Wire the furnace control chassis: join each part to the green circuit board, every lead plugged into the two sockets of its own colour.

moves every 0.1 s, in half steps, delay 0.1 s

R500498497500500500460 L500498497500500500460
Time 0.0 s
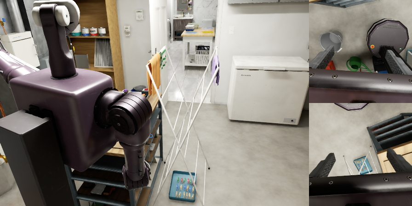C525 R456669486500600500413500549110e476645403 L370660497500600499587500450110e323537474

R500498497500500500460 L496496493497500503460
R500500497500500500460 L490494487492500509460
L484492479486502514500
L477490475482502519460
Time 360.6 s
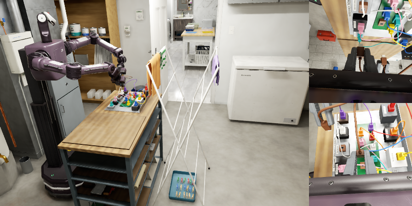C525 R423665692516573566597499478015e361600589 L408665716484573434597500477015e348578782

hold
hold
R491516492 L486510500
R490536482 L476522499
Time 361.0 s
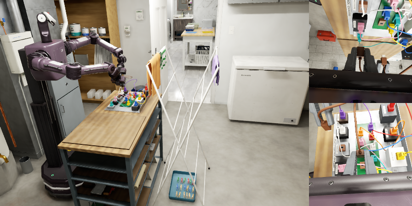C525 R423666692516573566597499478015e361600589 L408666716484574434597500477015e348578782

R488552475 L472534497
R487562476499502501500 L472544497
R488566480 L477552497
R493564487 L484554499
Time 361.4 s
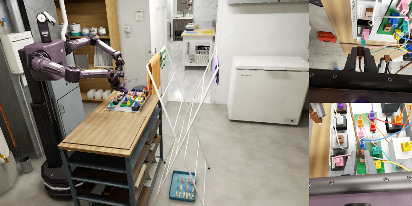C525 R421680687516574565597500477015e359606587 L402676716484573434597500477015e347582783

R494552492 L490546499
R496536496 L493534499
R496516499 L496516499500500500500
hold
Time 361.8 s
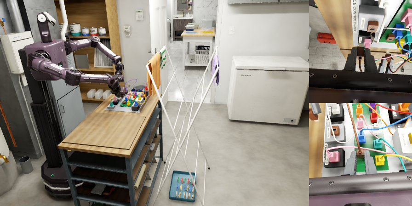C525 R421688686516574565597500477015e359610588 L402683716484573434597500477015e348585782

L496498499
hold
R497500497
hold
hold
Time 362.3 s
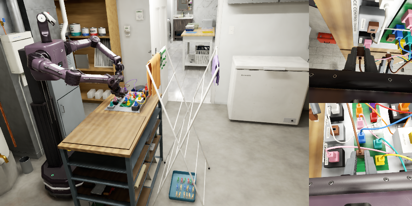C525 R421688686516574565597500477015e359610588 L401684716484573434597500477015e348586782

hold
R496506496 L497510497
R497516497 L497522494499500501500
R499524499 L496530496
R499526499 L497532497
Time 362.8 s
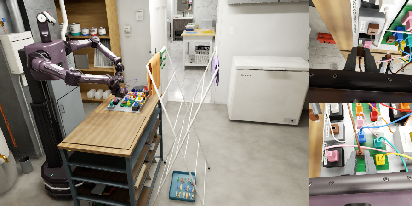C525 R421691686516574565597500477015e359612589 L401687715483573433597501477015e350588781

R497524503 L499528499
R500518508 L501520496
R502514510 L510512496
R503512508 L517504494
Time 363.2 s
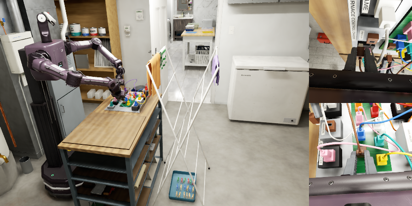C525 R422696688516574565597500477015e359614593 L402693715483573433597501477015e352591778

R502508510 L521500493
R501504507 L520500491
R499500504 L513498493
R497500503 L506498497
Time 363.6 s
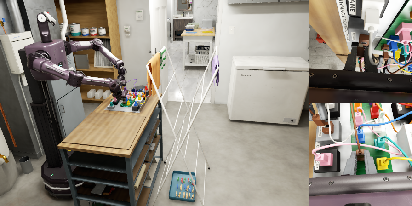C525 R423698690516574565597500477015e359615595 L407693714483573433597501477015e355592776

hold
R496500499 L496500499
R497502497 L496502499
R497504497 L496502499
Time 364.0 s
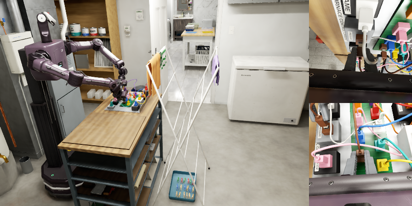C525 R423698690516574565597500477015e359615596 L408693714484573433597501477015e355592775

R496506496 L497506497
R496510496 L497508497
R496512496 L497510497
R494512497 L496510499
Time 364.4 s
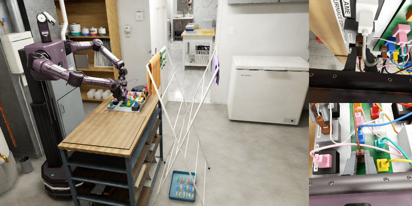C525 R423699690516574566597500477015e359615596 L408694714484573433597500477015e356592775

R494512497
hold
hold
hold
R494508497500500500500 L496516496503500500500
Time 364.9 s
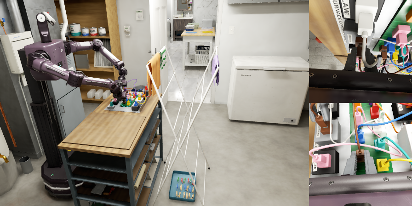C525 R423699690516573566597500477015e359616597 L408695714484572433597500477015e356593774

R494508497501500501500 L494524494504500499500
R494506497501500501500 L494526494
R496508499 L494526492506500500500
R494516500497498503500 L493528493
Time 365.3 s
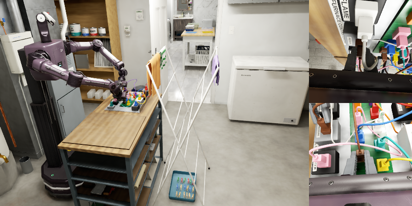C525 R423699690517572567597499476015e359616596 L408696714484573433597500476015e356594774

R496526501496498504500 L494526494
R497532503494500503500 L496516496503498500500
R496532504494500503500 L494506497500498500500
R497530503 L496502496
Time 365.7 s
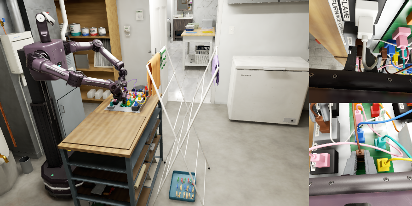C525 R423700690516573566597500477015e359617599 L408696714485573433597500477015e356594774

R496528501
R496518499497502500500
R496506496500502500500
R496502496
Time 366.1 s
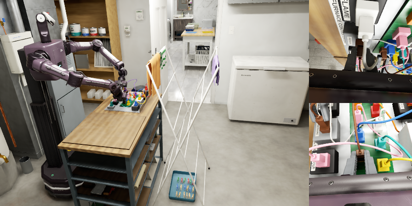C525 R423700690516573567597500477015e359617597 L408696714484573433597500477015e356594774

hold
hold
R496500499500500500500 L496498499500500500500
R496496499 L496496499
hold
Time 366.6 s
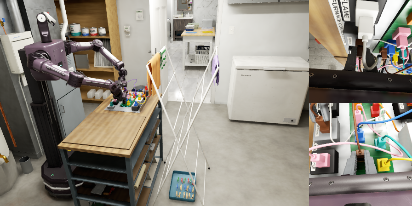C525 R423700690516573567597500477015e359616597 L408696714484573433597500477015e356593775

hold
R494498497 L496498499
R494502497501500499514 L496500499499500501514
hold
L496500499500500500500
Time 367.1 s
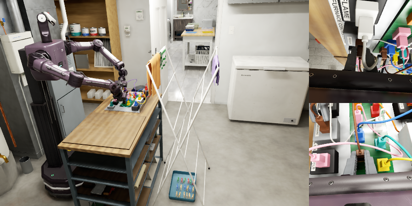C525 R423700690516573567597500477015e359617596 L408696714484572433597500477015e356594774

hold
hold
hold
R497496497 L497498500
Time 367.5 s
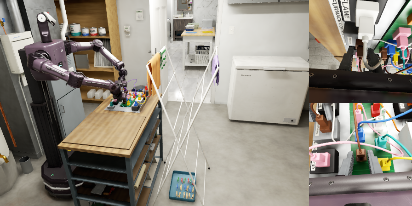C525 R423701690516573567597500477029e359617597 L408696714484572433597500477029e356594774

R496484493 L497486503
R494466489 L499470507
R493446487 L499450507
R494428489 L499436504
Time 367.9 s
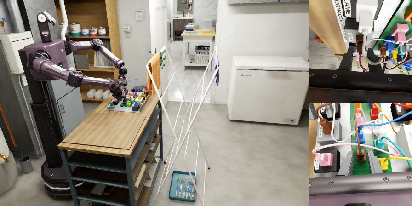C525 R422696689516573567597500477029e359615594 L408692715484572433597500477029e355592776

R497418492 L499428504
R496416496 L497426503
R496414496 L496426501
R496416496 L497428500
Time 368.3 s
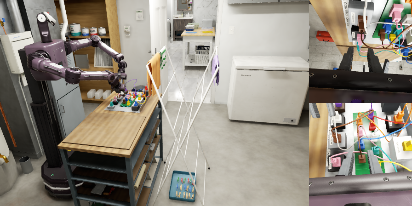C525 R422678688516573567597500477029e359607588 L408676717484572433597500477029e351584780

R497430497 L497438497
R496450499 L497454497
R496474499 L496476499
L497492497
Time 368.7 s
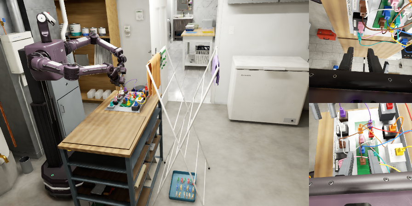C525 R422664688516573567597500477029e360600585 L409664717484572433597500477029e348578782

R497500497
hold
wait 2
L494500497
L493500499
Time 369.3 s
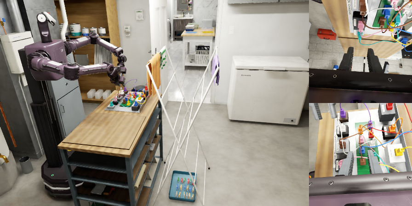C525 R422664688516573567597500477029e360599584 L409664717484572433597500477029e347578782

R496502499
hold
L497498497
hold
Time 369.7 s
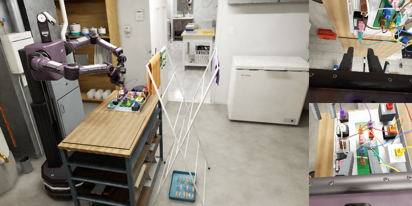C525 R422664688516573567597500477029e360600584 L408664717484572433597500477029e347578782

R496488496500500500540 L496490499500500500540
R493472493500500500540 L494472503500500500540
R487456490500500500540 L492456511500500500540
R477446483500500500540 L487446521500500500540
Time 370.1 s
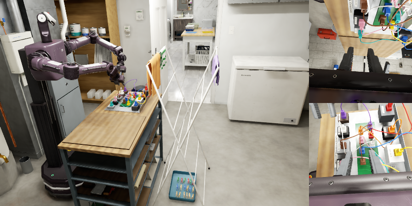C525 R422660687516573567597500477042e360598584 L408660717484572433597500477029e346577783

R470442473500500500540 L483444531500500500540
R464448468500500500540 L482448538500500500540
R463454466501500501533 L481454543500500500540
R460460466 L481458543500500500535
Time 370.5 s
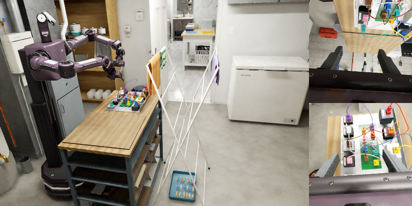C525 R415648682516573567597500477099e357594576 L405648725484572433597500477082e340573786

R464466471 L482466538
R471474475 L485474530
R481486485 L489484517
R490494493 L494494506
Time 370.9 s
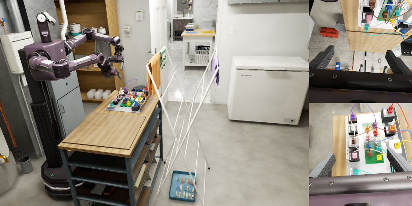C525 R409642676516573567597500477110e352591568 L402642733484572432597500477110e335570789

hold
hold
hold
hold
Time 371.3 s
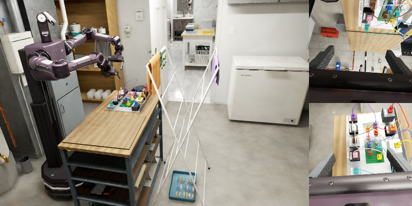C525 R409642676516573567597501477110e351591568 L402641734484572433597500477110e335570789

hold
hold
hold
hold
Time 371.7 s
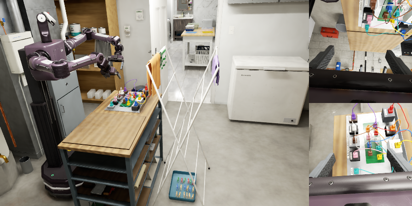C525 R409642676515573567597501477110e351591568 L402641734484572433597500477110e335570789

hold
hold
hold
hold
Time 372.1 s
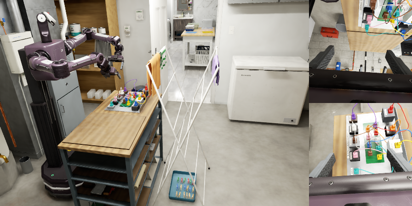C525 R409642676515573567597501477110e351591568 L402641734484572433597500477110e335570789

done
